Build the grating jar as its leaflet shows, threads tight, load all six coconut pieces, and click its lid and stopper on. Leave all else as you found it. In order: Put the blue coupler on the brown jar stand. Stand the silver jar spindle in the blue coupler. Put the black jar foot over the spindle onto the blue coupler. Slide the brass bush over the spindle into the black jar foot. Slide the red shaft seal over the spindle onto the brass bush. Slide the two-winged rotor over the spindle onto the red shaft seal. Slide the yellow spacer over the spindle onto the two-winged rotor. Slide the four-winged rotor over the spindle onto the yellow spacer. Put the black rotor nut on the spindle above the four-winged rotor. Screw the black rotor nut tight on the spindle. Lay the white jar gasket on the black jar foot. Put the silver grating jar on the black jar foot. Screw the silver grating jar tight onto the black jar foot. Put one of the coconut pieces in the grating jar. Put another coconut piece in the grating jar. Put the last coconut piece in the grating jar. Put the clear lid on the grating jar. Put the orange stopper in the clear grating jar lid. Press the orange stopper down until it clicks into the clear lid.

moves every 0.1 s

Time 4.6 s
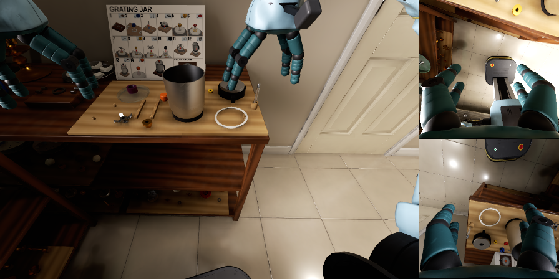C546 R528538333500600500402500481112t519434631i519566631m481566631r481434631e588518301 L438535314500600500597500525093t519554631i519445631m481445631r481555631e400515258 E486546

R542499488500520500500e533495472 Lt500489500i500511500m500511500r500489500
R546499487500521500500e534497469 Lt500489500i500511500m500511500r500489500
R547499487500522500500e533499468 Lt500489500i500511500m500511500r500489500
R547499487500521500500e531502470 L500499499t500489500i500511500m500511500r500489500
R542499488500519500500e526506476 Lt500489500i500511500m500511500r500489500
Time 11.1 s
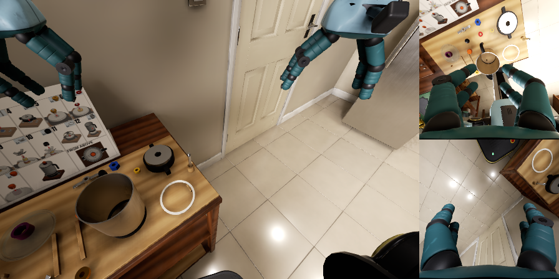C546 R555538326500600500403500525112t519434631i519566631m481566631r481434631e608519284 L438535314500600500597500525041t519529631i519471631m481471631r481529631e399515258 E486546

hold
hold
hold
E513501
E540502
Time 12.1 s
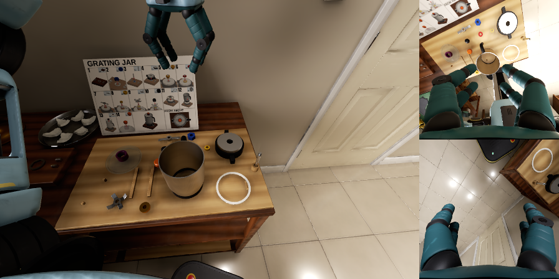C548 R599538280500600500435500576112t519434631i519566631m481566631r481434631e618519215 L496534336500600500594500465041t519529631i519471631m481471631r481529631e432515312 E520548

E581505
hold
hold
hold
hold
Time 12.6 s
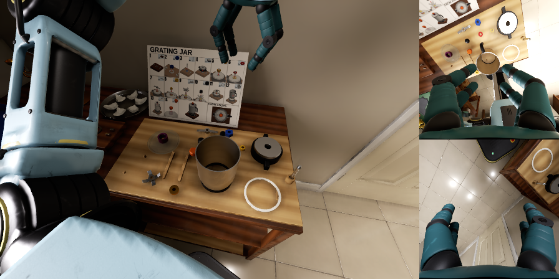C549 R607537258500600500453500588112t519434631i519566631m481566631r481434631e612519191 L518534336500600500584500446041t519529631i519471631m481471631r481529631e451515326 E533549

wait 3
L499501500
L502508506500498499500
L507524517499493499500e504515510
L514547532498488498500e507529517
L518572546498482498500e508544523
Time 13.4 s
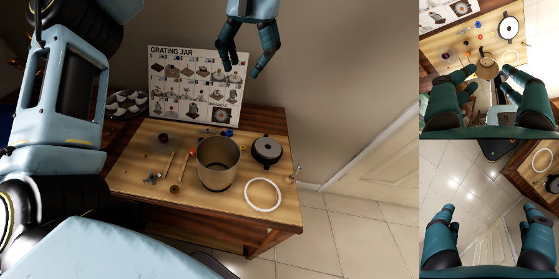C549 R607537258500600500453500588112t519434631i519566631m481566631r481434631e612519191 L521543342501600499588498453041t519529631i519471631m481471631r481529631e452518329 E533549

L517595555498478498500e507556525
L512612557499476499500e504564523
L504621552501476500500e499566518
L496620543502478501500e495564512
L491607531503481502500e494557507
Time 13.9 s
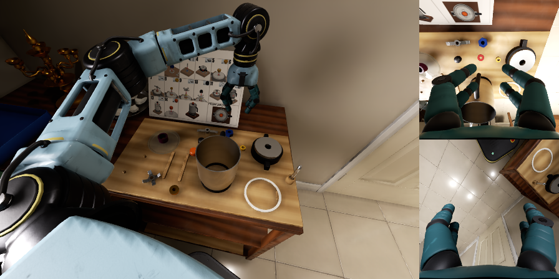C549 R607537258500600500453500588112t519434631i519566631m481566631r481434631e611518190 L525587363501600497599498483042t519529631i519471631m481471631r481529631e454542336 E533549

L489583520503486502500e493545504
L491553511503491501500e496528501
L494527505e497517500
Le498506500
hold
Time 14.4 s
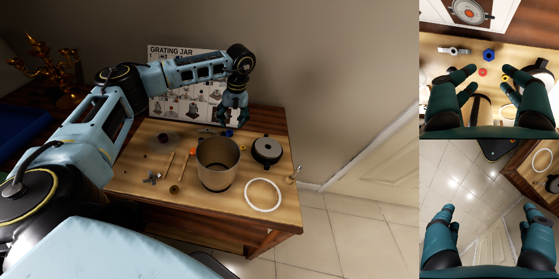C549 R607537258500600500452500588112t519434631i519566631m481566631r481434631e612519190 L522605367500600500600500493042t519529631i519471631m481471631r481529631e452554337 E533549

L499501499
hold
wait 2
L499509499
L499518499
L499525499
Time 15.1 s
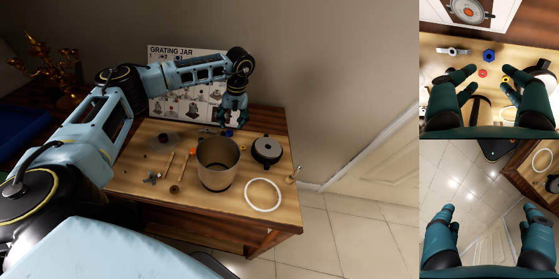C549 R607537258500600500453500588112t519434631i519566631m481566631r481434631e611519190 L522608367500600500600500493042t519529631i519471631m481471631r481529631e452555337 E533549

L499525500
L499520500
L499512499
L499506499
hold
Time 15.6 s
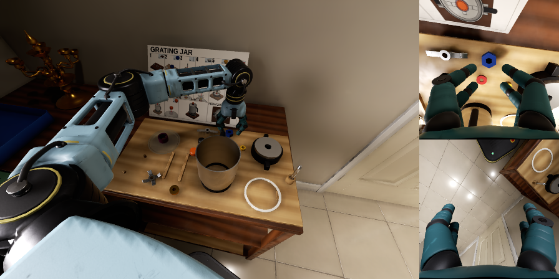C549 R607537258500600500452500588112t519434631i519566631m481566631r481434631e611519190 L522615367500600500600500493042t519529631i519471631m481471631r481529631e452558337 E533549

hold
hold
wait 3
L499509500500498500500
L499518500500496500500
L499524500500496500500
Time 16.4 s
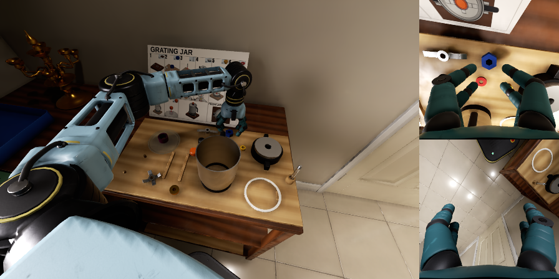C549 R607537258500600500453500588112t519434631i519566631m481566631r481434631e612519190 L522618367500600500600500495042t519529631i519471631m481471631r481529631e452559337 E533549

L499523500500497500500
L499516499
L499508499
hold
hold
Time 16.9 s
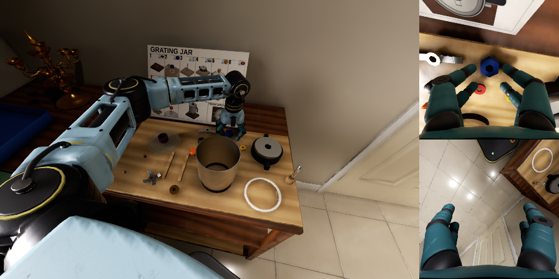C549 R607537258500600500452500588112t519434631i519566631m481566631r481434631e611519190 L522624367500600500600500498042t519529631i519471631m481471631r481529631e452561337 E533549

hold
Lt500494500i500505500m500506500r500495500
Lt500490500
Lt500495500i500506500r500494500
Lt500494500i500506500m500506500r500494500
Lt500497500i500506500m500505500r500494500
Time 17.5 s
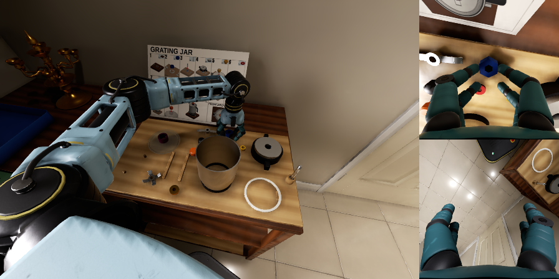C549 R607537258500600500453500588112t519434631i519566631m481566631r481434631e611519190 L522624367500600500600500498029t519522631i519477631m481477631r481523631e452561337 E533549

Lt500492498i500511497m500511497r500490497
Lt500486494i500521491m500519492r500481492
Lt500485494i500522491m500519492r500482492
Lt500489496i500517493m500509496r500491496
Lt500492497i500514495m500498501r500502501
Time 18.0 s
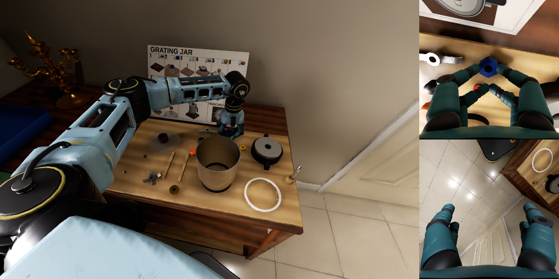C549 R607537258500600500453500588112t519434631i519566631m481566631r481434631e611519190 L522624367500600500600500498024t519519630i519479631m481494626r481507626e452561337 E533549

Lt500493498i500512496m500495502r500504502
Lt500494498i500510497m500495502r500505502
Lt500495499m500496502r500505502
L497493500r500503501
L493480502t500494498i500512496m500499500r500501500
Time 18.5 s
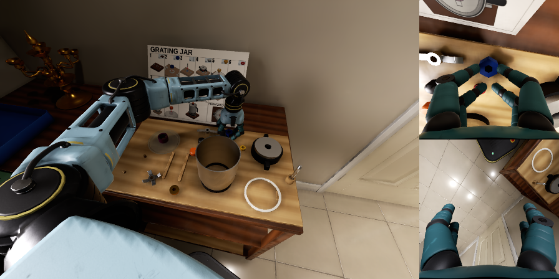C549 R607537258500600500453500588112t519434631i519566631m481566631r481434631e611519190 L522623367500600500600500497026t519520631i519478631m481489628r481512628e452561337 E533549

L480469506
L460463511500501500500
L442467516500502500500t500492497m500502499r500498499
L428475519t500491497i500514495m500504498r500496498
L421484519500503500500t500490497i500515495m500505498r500495498
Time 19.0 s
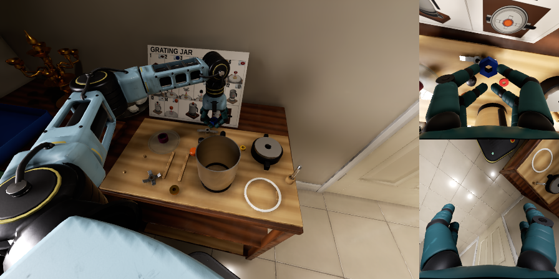C549 R607537258500600500452500588112t519434631i519566631m481566631r481434631e612519190 L503611373500600501600500496025t519519630i519478631m481491627r481510627e439557335 E533549

L418492517499503500500i500517494
L416496514499503500500
L416498511500503501500i500516495r500499500
L416498508500503501500i500515495m500500501
L416499505t500491497i500514495m500499500r500501500
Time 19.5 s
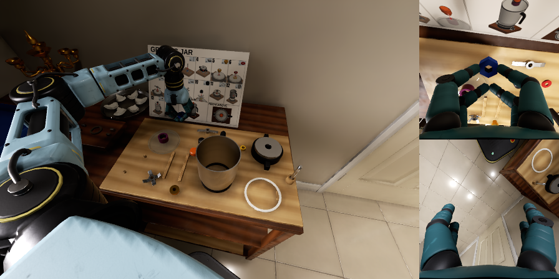C549 R607537258500600500453500588112t519434631i519566631m481566631r481434631e612519190 L473610378501600500600499492025t519519630i519479631m481493626r481508626e417555326 E533549

L416499502500502501500t500492498r500501501
L416499499500503501500i500513496m500499500r500502501
L416499496m500499501
L416498493500503501500
L416499490500503501500
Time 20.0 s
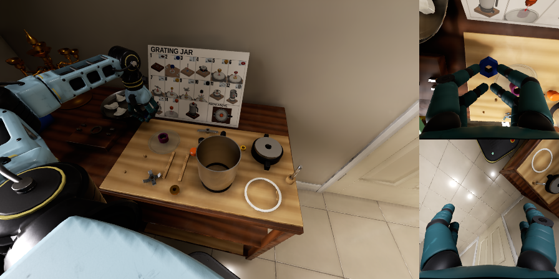C549 R607537258500600500453500588112t519434631i519566631m481566631r481434631e612519191 L436610378500600500599500488025t519520631i519479631m481491627r481509627e401553312 E533549

L417498488500503500500t500492498i500512496m500499500
L417498485r500501500e479497466
L418498482500502501500t500493498m500499500e481499468
L419500479500503501500i500511497m500498501r500502501
L421502477
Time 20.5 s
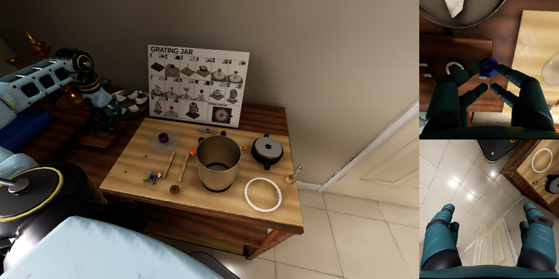C549 R607537258500600500452500588112t519434631i519566631m481566631r481434631e612518191 L403609372501600500599500484025t519520631i519478631m481490628r481511628e393551298 E533549

L430507477500502501500
L445512481500502501500
L464514486
L480511492
L492507496
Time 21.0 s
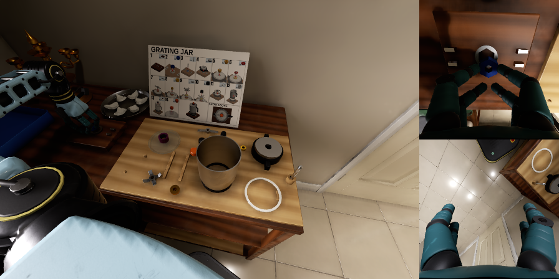C549 R607537258500600500453500588112t519434631i519566631m481566631r481434631e612518191 L385614367500600500598500482025t519520631i519478631m481489628r481511628e390551291 E533549

hold
hold
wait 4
L501498498
L502498498
hold
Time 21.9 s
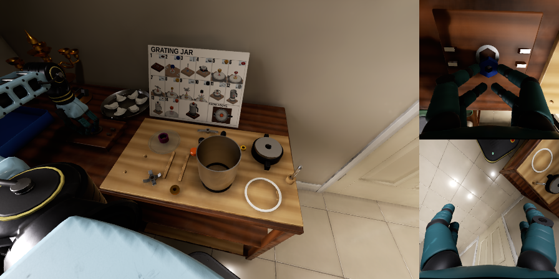C549 R607537258500600500453500588112t519434631i519566631m481566631r481434631e612518191 L384615366500600500598500482025t519520631i519478631m481489628r481511628e390551290 E533549

hold
hold
L500503504500501500500
L499507508
L499509508
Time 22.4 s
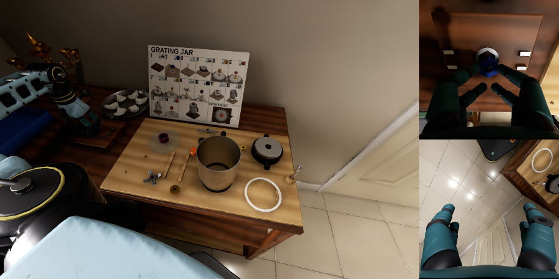C549 R607537258500600500453500588112t519434631i519566631m481566631r481434631e612518191 L385616368500600500598500481025t519520631i519478631m481489628r481511628e390551292 E533549

L499508505500501500500
L499507502
L500507500
hold
hold
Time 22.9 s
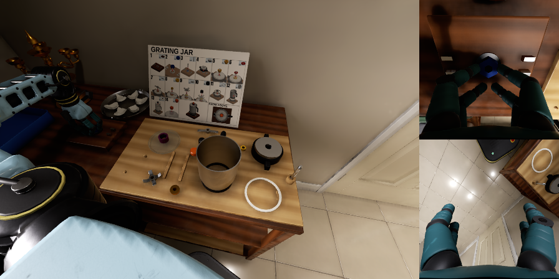C549 R607537258500600500452500588112t519434631i519566631m481566631r481434631e612518191 L384619369500600500598500480025t519520631i519478631m481489628r481511628e391551294 E533549

hold
L500500499
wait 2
Lt500497499i500506498
Lt500501500i500501500
Lt500502500i500498500m500498500r500502500
Lt500504500i500496500m500495500r500505500
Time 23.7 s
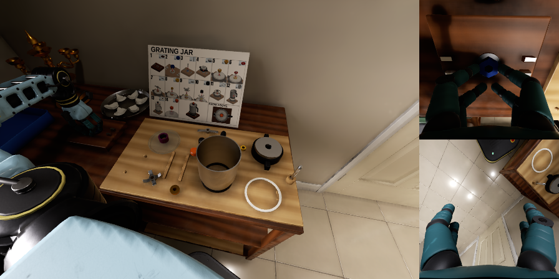C549 R607537258500600500453500588112t519434631i519566631m481566631r481434631e612518191 L384620369500600500598500480029t519522631i519477631m481488628r481512628e391551294 E533549

Lt500504500i500495500m500495500r500505500
Li500497500m500495501r500505501
Li500500499m500492502r500507502
Li500501500m500492502r500508502
Lm500493502r500507502
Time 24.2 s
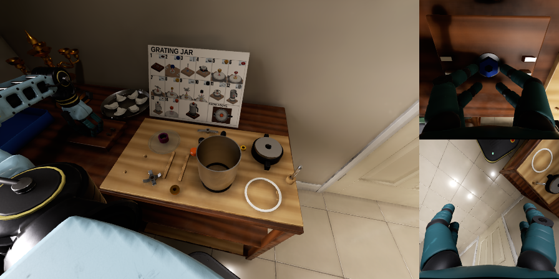C549 R607537258500600500453500588112t519434631i519566631m481566631r481434631e612518191 L384619369500600500598500480035t519525631i519474631m481479630r481521630e391551294 E533549

Lm500495501r500505501
hold
hold
L504486497
L512474495
L531467490e495499486
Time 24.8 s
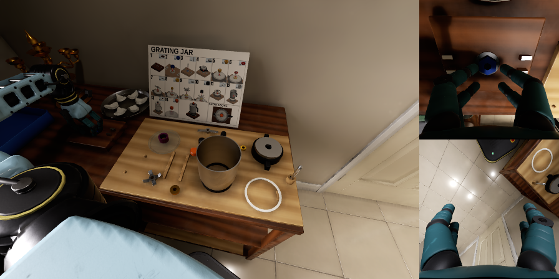C549 R607537258500600500453500588112t519434631i519566631m481566631r481434631e612518191 L386616369500600500598500480035t519525631i519474631m481475631r481525631e391551293 E533549

L551468484e495500485
L567471479e495501485
L575474476
L578475476
L578476475
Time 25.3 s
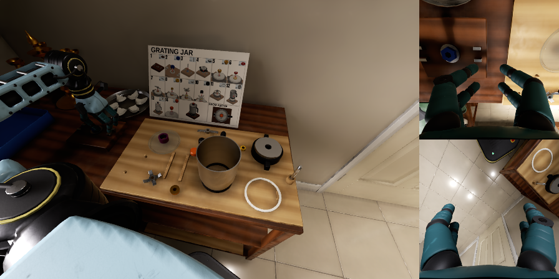C549 R607538258500600500453500588112t519434631i519566631m481566631r481434631e612519191 L410605362499600501598501480035t519525631i519474631m481475631r481525631e389551288 E533549

L578476474
L579476474
L579476474e510505528
L579477475
L579477475
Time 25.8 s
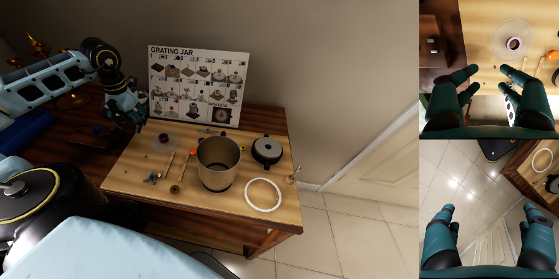C549 R607537258500600500453500588112t519434631i519566631m481566631r481434631e612519191 L442595352499600501598501480035t519525631i519474631m481475631r481525631e392551296 E533549

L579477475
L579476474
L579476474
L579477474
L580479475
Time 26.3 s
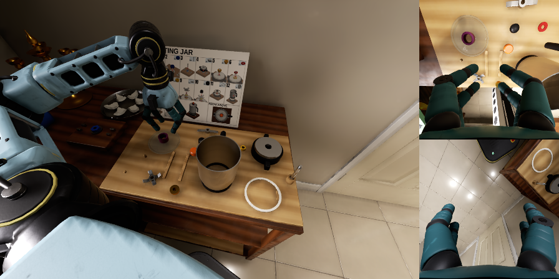C549 R607537258500600500453500588112t519434631i519566631m481566631r481434631e612518191 L474586343499600500598501480035t519525631i519474631m481475631r481525631e405551316 E533549

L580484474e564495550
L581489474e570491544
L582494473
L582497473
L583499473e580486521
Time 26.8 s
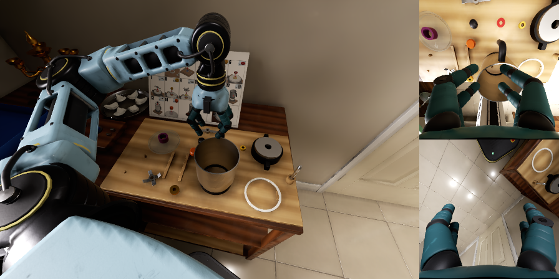C549 R607537258500600500453500588112t519434631i519566631m481566631r481434631e612518191 L506582333499600500598501480035t519525631i519474631m481475631r481525631e433548334 E533549

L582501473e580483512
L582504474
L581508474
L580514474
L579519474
